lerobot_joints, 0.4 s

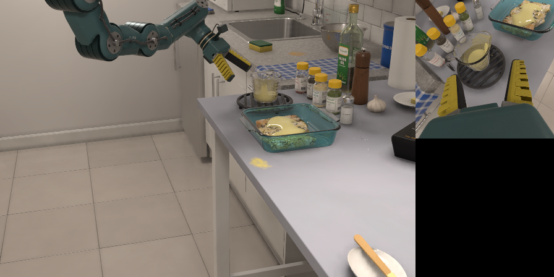R joints -43 28 40 35 129 96 78, 495 264 101, 56 -54 -63, -70 -72 0, 92. Torso joints 449. Base. Camera -26 -1342 592, 23 89 -39, 97 -25 -2
{"j1.pos": -42.8, "j2.pos": 28.0, "j3.pos": 39.7, "j4.pos": 35.5, "j5.pos": 128.6, "j6.pos": 95.9, "j7.pos": 78.1, "grip.pos": 100, "t1.pos": 449.0, "forward.pos": 0.0, "left.pos": 0.0, "turn_left.pos": 0.0}

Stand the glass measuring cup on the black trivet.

{"j1.pos": -45.1, "j2.pos": 26.6, "j3.pos": 42.3, "j4.pos": 36.9, "j5.pos": 127.6, "j6.pos": 99.7, "j7.pos": 77.3, "grip.pos": 100, "t1.pos": 449.0, "forward.pos": 0.0, "left.pos": 0.0, "turn_left.pos": 0.0}
